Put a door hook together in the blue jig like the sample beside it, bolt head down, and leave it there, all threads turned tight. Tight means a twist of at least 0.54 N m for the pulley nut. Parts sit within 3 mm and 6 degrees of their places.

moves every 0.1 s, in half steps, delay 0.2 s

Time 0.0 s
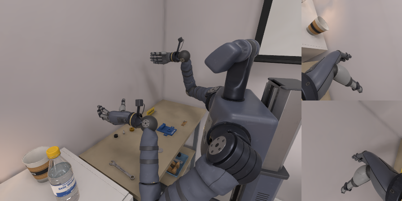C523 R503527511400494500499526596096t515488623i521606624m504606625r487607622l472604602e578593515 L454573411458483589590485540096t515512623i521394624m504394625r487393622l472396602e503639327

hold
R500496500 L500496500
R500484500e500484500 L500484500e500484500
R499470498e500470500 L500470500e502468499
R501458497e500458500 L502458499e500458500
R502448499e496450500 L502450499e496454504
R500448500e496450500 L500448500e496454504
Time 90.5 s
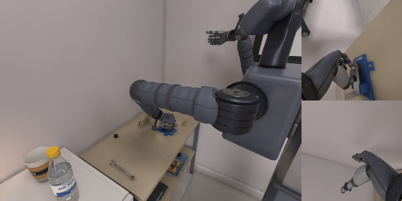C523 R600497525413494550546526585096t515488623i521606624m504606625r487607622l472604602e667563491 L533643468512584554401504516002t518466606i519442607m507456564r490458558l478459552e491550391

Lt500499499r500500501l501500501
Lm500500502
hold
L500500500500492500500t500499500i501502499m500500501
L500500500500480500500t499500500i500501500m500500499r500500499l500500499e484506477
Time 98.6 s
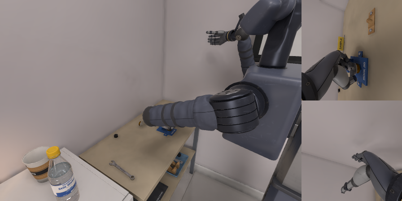C523 R600497524413494550546526585096t515488623i521606624m504606625r487607622l472604602e667564491 L530643466445583497511504401002t518467606i519442607m507457571r490460562l479461556e500578392

L502500499499600498500
L502500499501596497500i501504498m500500497r500499498l500499498
L501500502501594497500
L501500502499594498500
Re500502500 L502498504499594498500m500499499r500498499l500499500e531438556
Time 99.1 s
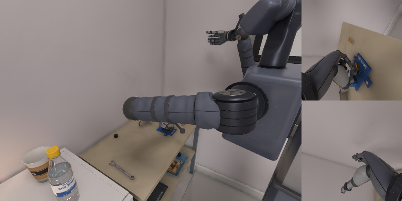C523 R600497524413494550546526585096t515488623i521606624m504606625r487607622l472604602e667563491 L531643468466584543424503435002t518466606i518442608m507456566r490460559l479460553e485561379

L503498501499584498500e528490542
L500502496497568499500e521518528
L498502496497544499500
hold
Lt500499499i500503498m500500501r499500501
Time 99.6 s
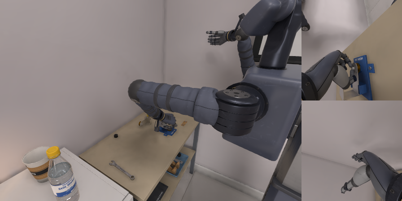C523 R600497524413494550546526585096t515488623i521606624m504606625r487607622l472604602e667564491 L532643468508583555400504508002t518466606i519443608m507456564r490457557l478459552e490550390

Lt500499500m500500502r500501502l501501501
L502500499500500500500m500501503r500501502l501501502
hold
L500500500500492500500t500499500i500501500m499500500l500499500e492506488
L500500500500478500500t500500499i500499500m500499498r500499499e484508477
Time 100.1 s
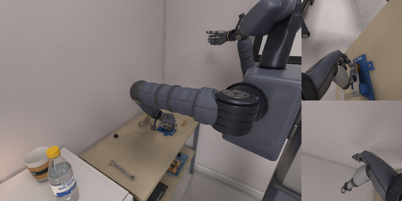C523 R600497524413494550546526585096t515488623i521606624m504606625r487607622l472604602e667564491 L533643468512584553401504516002t518466606i518443608m507456566r490458559l479460554e491550391

L500500500500452500500t500501500i500498500l500500499
L501502502500426500500t500503500i500497500l500500499
L501500502502408499500t500504500i499496500
L500498500503402501500t500504500
L499498498500400500500t500503500
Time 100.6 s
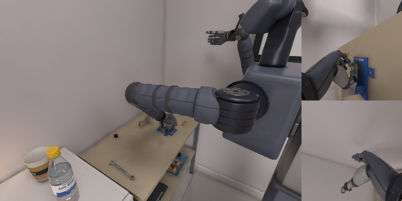C523 R600497524413494550546526585096t515488623i521606624m504606625r487607622l472604602e668563491 L532643468489584553404504473006t517469606i518440608m507455565r490458559l478459553e488550386

L497500499500400500500i500498500m500500501
L497500499501398502500t500499500m500501505r500500502l501502503e531558531
L499500498499394503500m500500506l500501504
L500500500498388501500m500500506r500503504e573562564
L502500499500390500500m500500504r500502504l500500503
